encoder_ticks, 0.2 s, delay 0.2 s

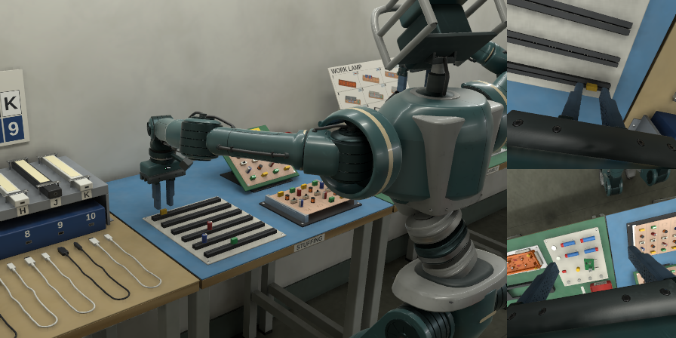R joints 129 76 -93 120 -63 115 -130, 311 -332 309, 0 0 -100, 0 100 0, 110. L joints 90 37 -106 57 -81 77 -161, 593 321 44, 0 0 -100, 0 100 0, 27. Torso joints 353. Base. Camera -688 1099 732, 71 -60 -37, -64 -77 3
3513,2913,994,3411,1334,3355,565,110,3069,2465,847,2694,1123,2922,219,27,353,0,0,2048

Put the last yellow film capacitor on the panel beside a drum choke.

3513,2913,994,3411,1334,3355,565,110,3046,2455,847,2673,1120,2904,209,24,353,0,0,2048
